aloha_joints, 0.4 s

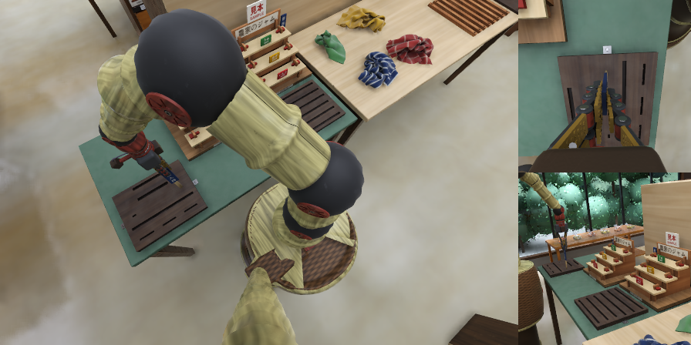R joints -33 7 35 97 1 42 123, 455 281 172, -2 0 -100, -100 0 2, 5. Torso joints 248. Base. Camera 23 164 910, 29 -21 -93, -57 -82 0
[-0.579, 0.116, 0.615, 1.696, 0.010, 0.726, 2.139, 0.04, 0.248, 0.000, 0.000, 0.000]

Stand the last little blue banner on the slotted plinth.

[-0.481, 0.066, 0.552, 1.681, 0.000, 0.843, 2.049, 0.00, 0.248, 0.000, 0.000, 0.000]
